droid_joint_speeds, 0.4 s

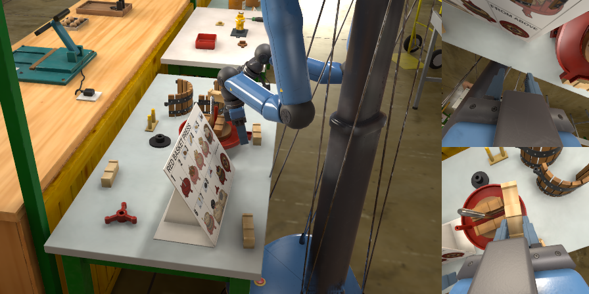R joints -40 -5 107 -4 -69 7, 430 61 949, 46 30 -84, 55 -84 0, 32. L joints 0 -30 124 9 -108 58, 199 182 909, -24 -15 -96, 81 -57 -11, 45. Torso joints 805. Base. Camera -896 1124 1761, 67 -52 -53, -60 -80 3

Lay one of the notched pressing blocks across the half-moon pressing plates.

[-0.16, 0.15, -0.37, 0.18, 0.21, -0.29, 1.00, -0.06, 0.00, -0.03, -0.01, 0.00, -0.02, 0.52, 0.000, 0.000, 0.000, 0.000]
